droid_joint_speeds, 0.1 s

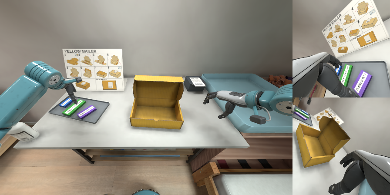R joints 42 88 -40 127 73 -43 19, 441 -319 1078, 17 8 -98, 89 42 19, 71, tips 15 4 124, 21 90 125, 4 90 125. L joints 51 52 -30 105 33 -97 56, 540 398 1073, 4 2 -100, -84 -55 -5, 89, tips 15 5 124, 21 -98 126, 4 -98 125. Torso joints 365. Base. Head 0 42. Camera 133 0 1428, 74 0 -67, 0 -100 0

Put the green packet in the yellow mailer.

[0.00, 0.00, 0.00, 0.01, 0.00, 0.00, 0.01, 0.25, 0.000, 0.000, 0.000, 0.000, 0.000, 0.000, 0.000, 0.000, 0.000, 0.16, -0.13, -0.04, -0.54, -0.32, -0.13, 0.25, 0.08, 0.000, 0.000, 0.000, 0.000, 0.000, 0.000, 0.000, 0.000, 0.000, 0.000, 0.000, 0.000, 0.00, 0.00, 0.00]
